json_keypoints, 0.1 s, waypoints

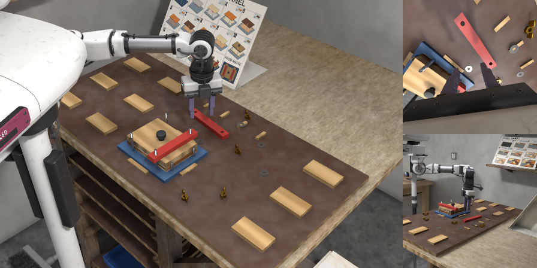R 706 -224 973, -1 0 -100, 58 -81 -1, 48. Base. Camera -378 -644 1837, 72 28 -63, 36 -93 0
{"arm": {"points": [707.4, -224.4, 1092.8, 686.3, -196.7, 973.2, 725.6, -251.6, 972.6]}, "base": [0.0, 0.0, 0.000]}

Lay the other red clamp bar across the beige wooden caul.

{"arm": {"points": [742.6, -229.5, 1087.7, 714.7, -209.4, 967.9, 769.3, -249.0, 967.5]}, "base": [-0.3, 0.1, 0.000]}
